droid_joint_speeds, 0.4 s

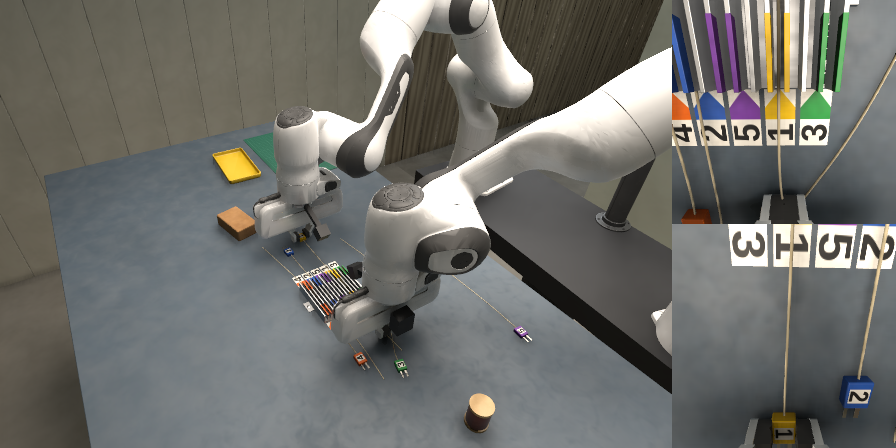R joints 9 34 7 100 -5 46 -77, 706 -191 17, 0 0 -100, 100 9 0, 15. L joints 12 34 10 100 -7 47 -61, 683 123 18, 0 0 -100, -100 -7 0, 0. Camera 997 544 642, -37 -71 -60, -89 46 0

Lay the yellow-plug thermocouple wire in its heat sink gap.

[-0.01, 0.00, 0.00, 0.00, 0.01, 0.00, 0.00, 0.60, 0.00, 0.00, 0.00, 0.00, 0.00, -0.01, -0.01, 0.65]
